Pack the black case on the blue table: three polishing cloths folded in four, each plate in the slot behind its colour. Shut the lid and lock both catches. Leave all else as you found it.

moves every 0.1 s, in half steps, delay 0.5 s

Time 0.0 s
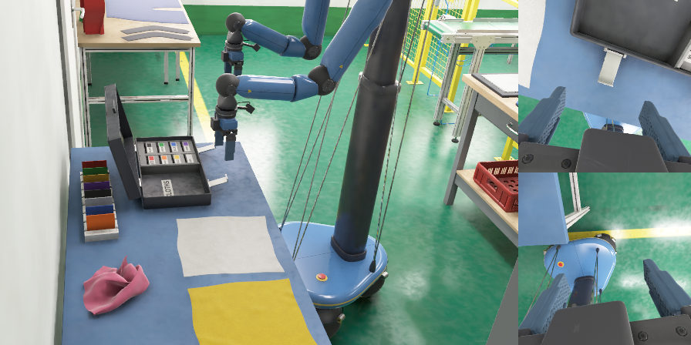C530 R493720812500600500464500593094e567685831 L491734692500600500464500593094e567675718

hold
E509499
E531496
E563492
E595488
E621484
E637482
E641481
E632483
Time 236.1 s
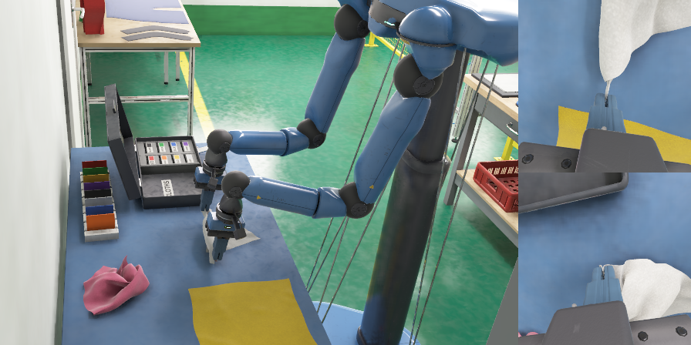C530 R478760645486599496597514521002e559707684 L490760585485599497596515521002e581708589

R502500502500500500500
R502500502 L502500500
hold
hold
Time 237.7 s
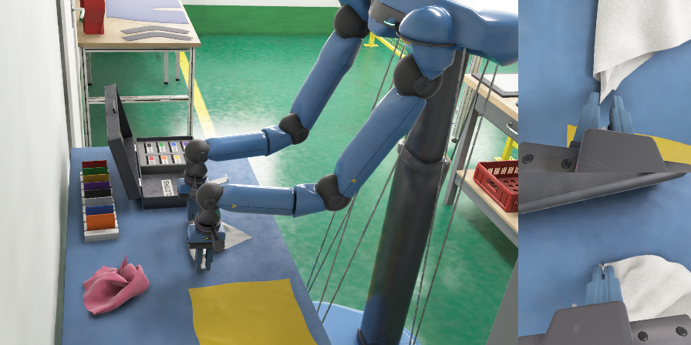C530 R470767643495600499597505522002e544701678 L483767583495600500597505522023e565702588

L502476492
L505458489500498500500
L507446485
L520452501500492500500
L538474529500482500500
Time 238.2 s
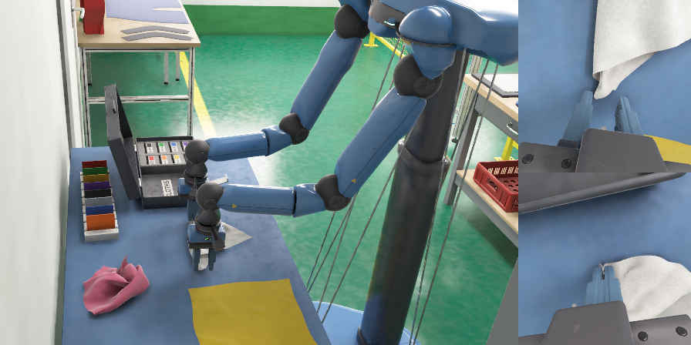C530 R470768643495600499597505522002e544701678 L483767583495600499598505522031e565702588

L550490549500478500500
L553494553500476498500
L551496553502474498500
L551496553502476500500
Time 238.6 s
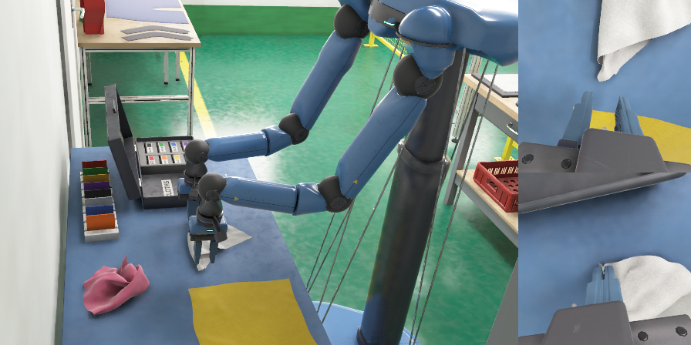C530 R470768643495600499597505522002e544701678 L484757581494600499597506523031e567702587

L547500554500476498500
L536510559501476496500
L524518565501476494500
L522522567499476494500
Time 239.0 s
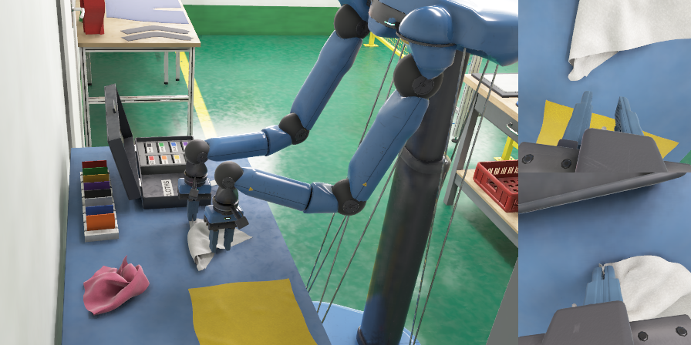C530 R470767643495600499597505522002e544701678 L495754591495600499592506540031e576706590

L520522566499476494500
L520522566499476494500
L517518559499480494500
L516516547499484496500
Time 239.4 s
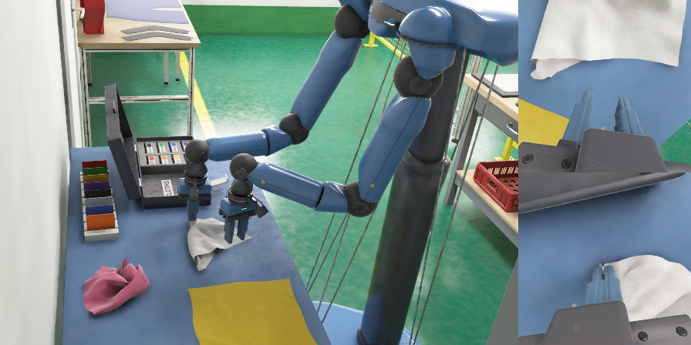C530 R470767643495600499597505522002e544701678 L504756604496600498582504557031e584708593

L509510531501490496500
L503504513502496498500
L502500502
L502498498500500500500
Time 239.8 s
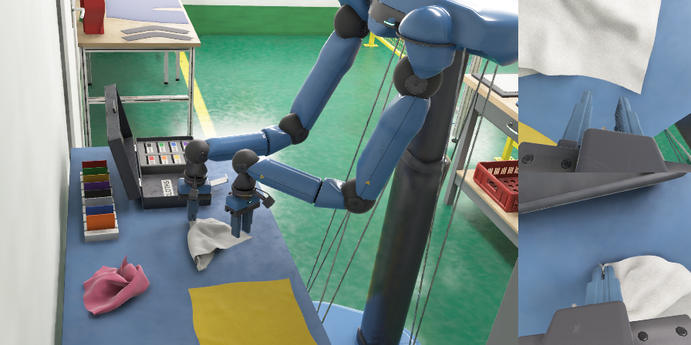C530 R470768643495600499597505522002e544701678 L508761619501600497571502571031e584708596

hold
L500500500
L498508502
L493524505
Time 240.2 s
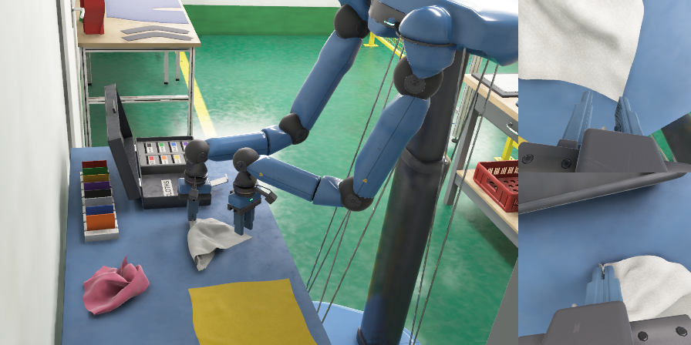C530 R470768643495600499597505522002e544701678 L510763624504600497566500575031e583708598

L492532506
L497532503
L500524500
L502516500
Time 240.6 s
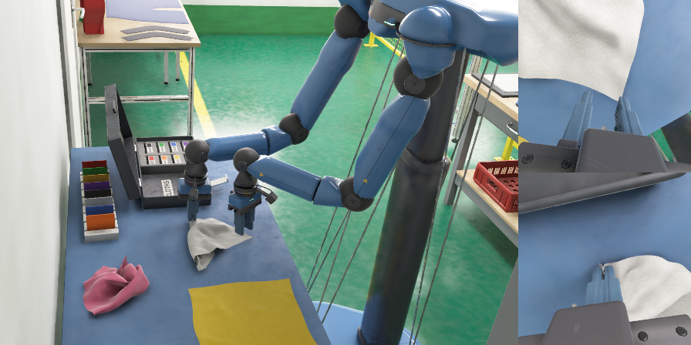C530 R470767643495600499597505522002e544701678 L510763624504600497566500575031e583708598

L502510500
hold
hold
L500502500500500500497
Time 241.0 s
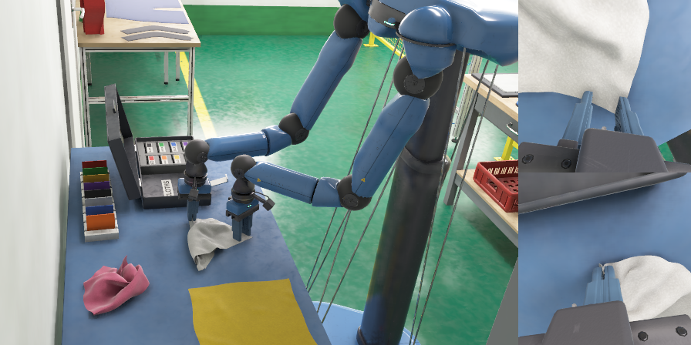C530 R470768643495600499597505522002e544701678 L509769625504600497566500575031e581707598

hold
hold
L500502498500500500508
L500502498500500500497
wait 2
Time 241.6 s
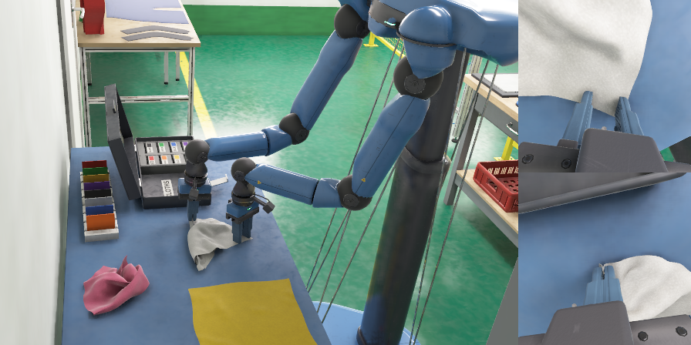C530 R470767643495600499597505522002e544701678 L509771625504600497566500575031e582707598

L500502500500500500496
L502502500500500500508
L502502500500500500497
hold
hold
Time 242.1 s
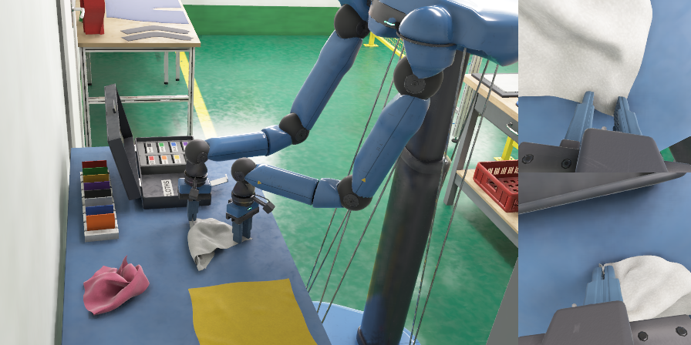C530 R470767643495600499597505522002e544701678 L509771625503600497566500575029e582707598

hold
L500502498498500500497
hold
L500502500500500498497
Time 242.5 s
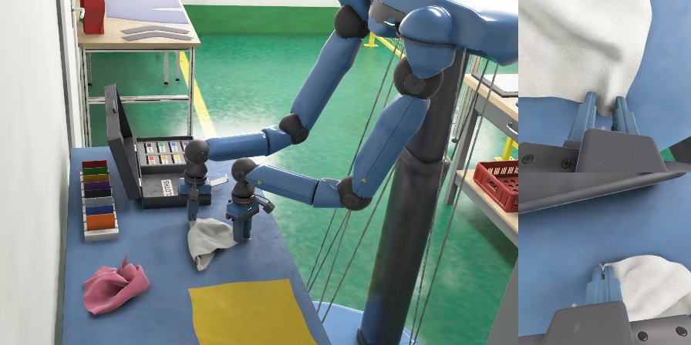C530 R470767643495600499597505522002e544701678 L509771625503600497566500575026e582707598

hold
L500502498500500500497
hold
L502502500500500500497
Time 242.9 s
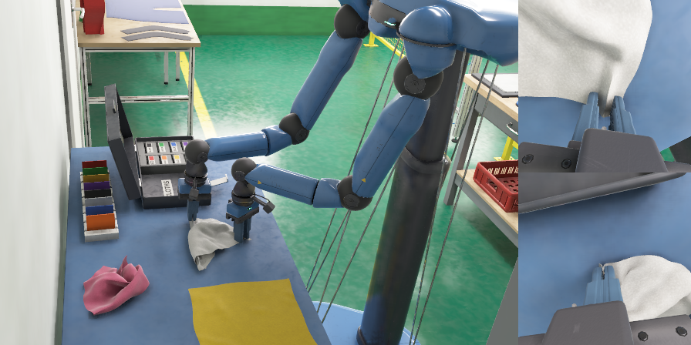C530 R470767643495600499597505522002e544701678 L509771625503600497566500575018e582707598

hold
L500502500498500500497
hold
L502502498500500500500
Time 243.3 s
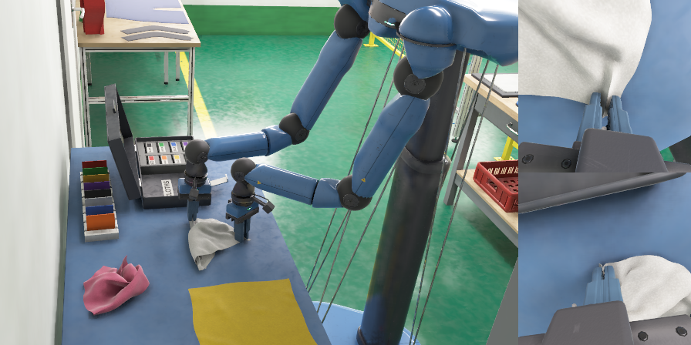C530 R470767643495600499597505522002e544701678 L509771625504600497566500575012e581707598

hold
hold
hold
hold
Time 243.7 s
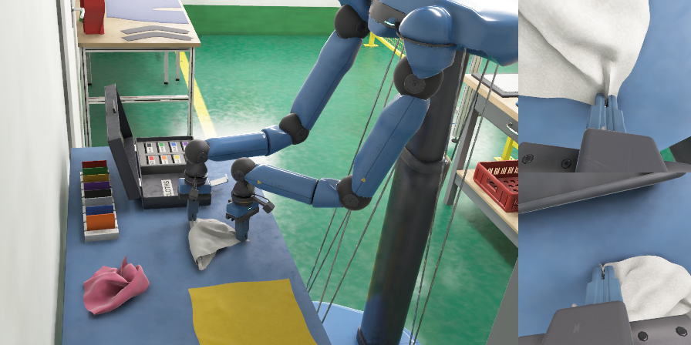C530 R470767643495600499597505522002e544701678 L509771625503600497566500575002e581707598

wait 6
L500502500500500500497
R500498500 L500498498
R502486500498502502500 L504488491498500502500
R506472501496506501500 L506474483497498503504
R510458502491508502500 L507456477494498507500
R510448502489508504500 L509444471493498511500
R510446502491508504500 L512442466493498511500
R510444502491510504500 L512442466492498508500
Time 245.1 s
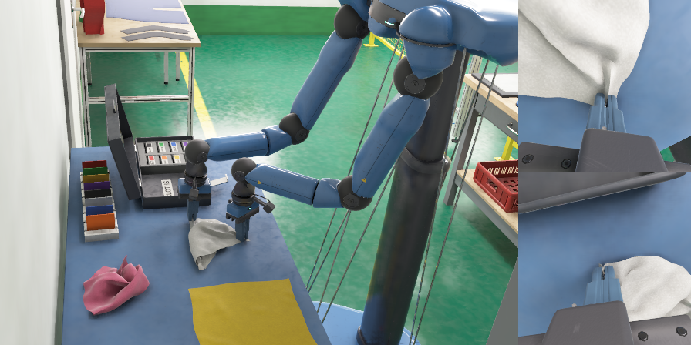C530 R470767643495600499597505522002e544701678 L509771625503600497566500575002e582707598

R509446504491510504500 L512444466492498508500
R507448504489512504500 L510444467491500510500
R504452501488516506500 L500444465491506512500
R502454500490520510500 L490444463489512512500
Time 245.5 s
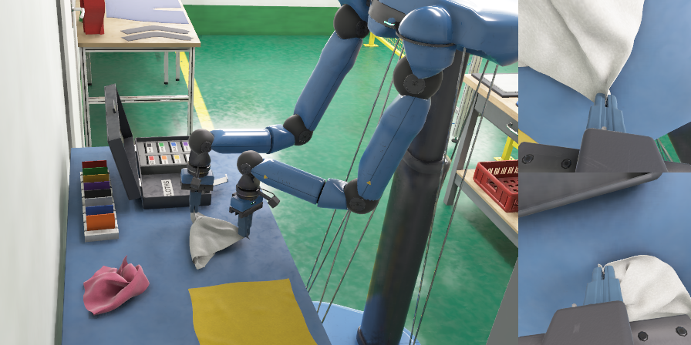C530 R471759643493600493598508516002e548703681 L510762620498600494565506576002e587709596

R502454500489522512500 L482446463487518513500
R502456500489524512500 L478446462486522515500
R500456502489524512500 L476446462486522515500
R500454502489522512500 L476446462486522515500
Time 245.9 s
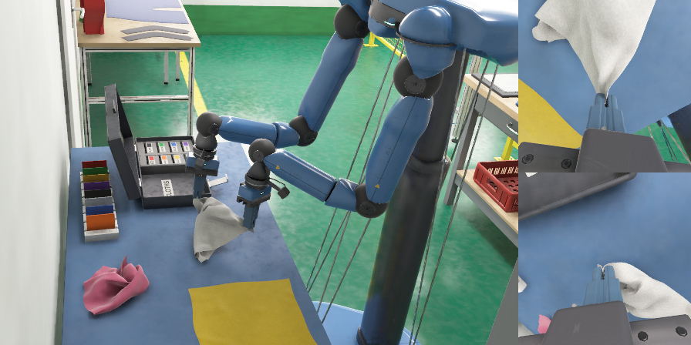C530 R473746644488598486599513507002e552705683 L513749612490599488563516576002e592710594

R500454502489522514497 L476446460486522517500
R499454504489524514500 L478446460486522515500
R501454506489524512500 L478446462486520515500
R496454507491524512504 L476446464486518515500
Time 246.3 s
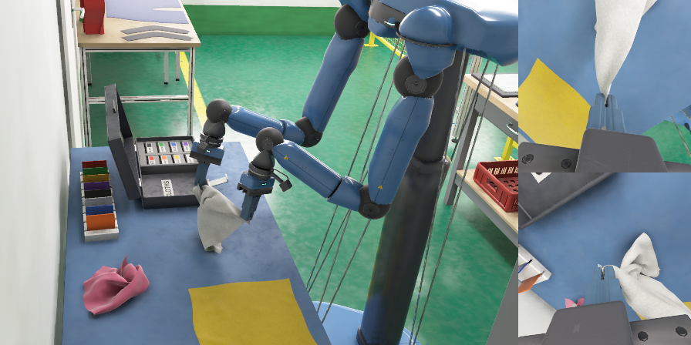C530 R474736644477595481597521489002e556707685 L509737604477596482570529565002e594710593

R490452506494522515500 L466448468489516514500
R483450504496518516500 L461448473491514512500
R477448503498516516500 L457448474491512512500
R475446502500516516500 L457450474493510513500
